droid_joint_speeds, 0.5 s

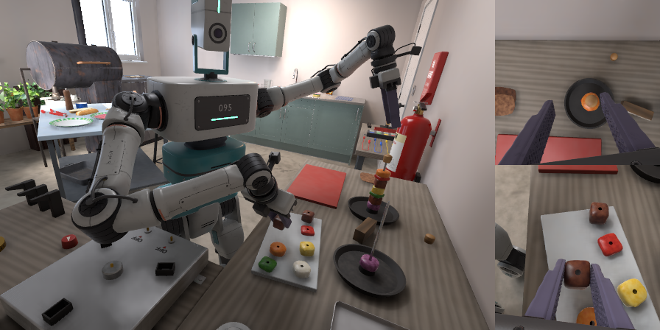R joints 58 31 -63 108 -93 74 -34, 385 33 71, -12 60 -79, 98 20 0, 34. L joints 132 66 -99 96 90 -107 -121, 472 437 334, 32 21 -93, 54 -84 0, 65. Torso joints 372. Base. Camera 762 -461 490, -68 63 -39, 66 75 6

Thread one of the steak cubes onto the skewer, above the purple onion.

[0.44, -0.28, 0.13, -0.38, 0.08, 0.18, 0.35, 0.74, 0.00, 0.00, 0.00, 0.00, 0.00, 0.00, 0.00, 0.50, 0.000, 0.000, 0.000, 0.000]
